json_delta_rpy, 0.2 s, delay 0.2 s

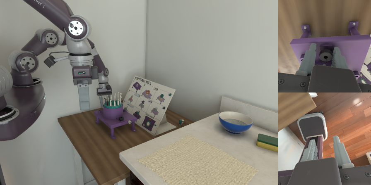R 330 -233 377, -1 0 -100, 1 -100 0, 36. L 445 381 110, 1 -17 -99, 100 7 0, 36. Base. Camera 346 -807 599, 26 91 -32, 96 -27 1

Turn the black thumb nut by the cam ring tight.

{"right": {"position": {"x": -0.2, "y": 1.0, "z": 0.2}}, "left": {"position": {"x": 13.2, "y": -14.1, "z": 0.4}, "grip": 0.36}}
